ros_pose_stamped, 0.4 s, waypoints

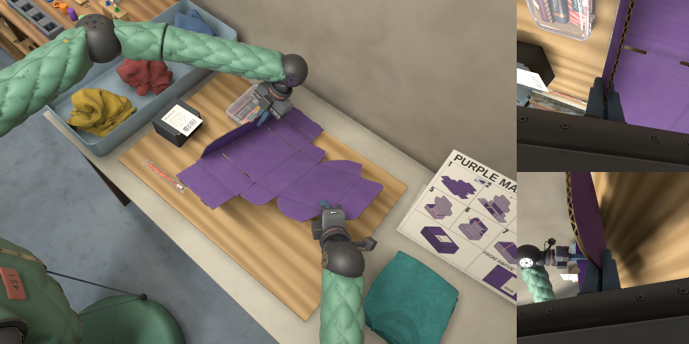R 764 -297 193, 55 65 -53, -35 -39 -85, 2. L 862 43 135, -41 20 -89, -1 -98 -21, 3. Base. Camera 375 -477 1108, 32 35 -88, 72 -69 -1
right_pose: {position: {x: 0.7635, y: -0.2970, z: 0.1929}, orientation: {x: -0.818, y: 0.306, z: -0.166, w: 0.458}}
right_gripper: {position: 0.0025}
left_pose: {position: {x: 0.8616, y: 0.0426, z: 0.1353}, orientation: {x: -0.972, y: -0.019, z: 0.209, w: 0.105}}
left_gripper: {position: 0.0025}
base: {forward: 0.0000, left: 0.0000, turn_left: 0.000}

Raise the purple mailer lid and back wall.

right_pose: {position: {x: 0.7628, y: -0.2318, z: 0.2758}, orientation: {x: -0.910, y: 0.143, z: -0.259, w: 0.292}}
right_gripper: {position: 0.0000}
left_pose: {position: {x: 0.8447, y: 0.0453, z: 0.1445}, orientation: {x: -0.987, y: -0.034, z: 0.147, w: 0.063}}
left_gripper: {position: 0.0004}
base: {forward: -0.0001, left: 0.0000, turn_left: 0.000}
